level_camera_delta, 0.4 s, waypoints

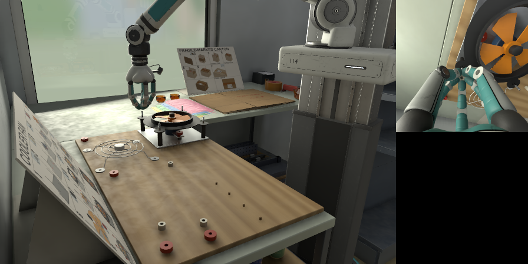R -209 299 1149, 0 100 0, -8 0 -100, 11, tips 0 -13 147, 12 -4 147, 8 11 147, -8 11 147, -13 -4 146. Base. Camera 1243, 0 33 94, 100 -1 0

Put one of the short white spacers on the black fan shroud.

R500504500500500500489t500509495i487505492m493488493r507488492l512504493 B500500500
